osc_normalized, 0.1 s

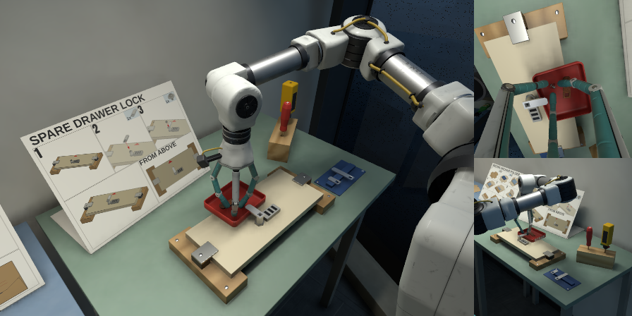R 472 3 71, 0 0 -100, 73 -69 0, 23, tips 0 -18 200, 16 9 199, -16 9 199. Base. Camera 83 406 625, 56 -59 -58, -71 -71 3

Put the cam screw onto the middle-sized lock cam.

[0.001, 0.000, -0.011, 0.000, 0.000, 0.000, 0.73, 0.000, 0.000, 0.000, 0.000, 0.000, 0.000, 0.000, 0.000, 0.000, 0.000, 0.000, 0.000]
